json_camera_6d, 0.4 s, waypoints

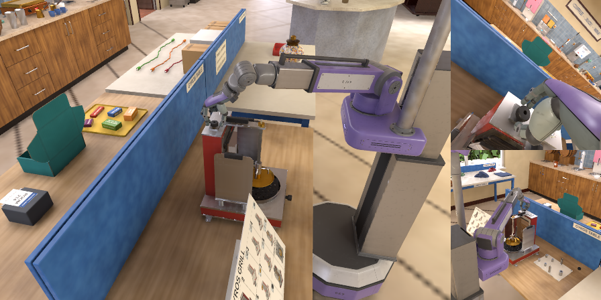R -41 -104 1172, 2 80 60, -96 -16 24, 36, tips 15 22 122, 23 73 123, 6 73 122, -8 30 71, -18 31 63. Base. Camera 1021, -1 -81 -59
{"arm": {"position": [-0.041, -0.104, 1.172], "rotation": [-0.289, 0.575, -0.766, -0.957, -0.159, 0.241], "gripper": 0.036, "thumb": [0.015, 0.022, 0.122], "index": [0.023, 0.073, 0.123], "middle": [0.006, 0.073, 0.122], "ring": [-0.008, 0.030, 0.071], "little": [-0.018, 0.031, 0.063]}, "base": [0.000, 0.000, 0.000]}

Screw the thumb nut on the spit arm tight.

{"arm": {"position": [-0.042, -0.105, 1.173], "rotation": [0.534, 0.498, -0.684, -0.846, 0.315, -0.431], "gripper": 0.034, "thumb": [0.015, 0.023, 0.121], "index": [0.023, 0.072, 0.123], "middle": [0.006, 0.072, 0.122], "ring": [-0.009, 0.031, 0.077], "little": [-0.018, 0.032, 0.070]}, "base": [0.000, 0.000, 0.000]}
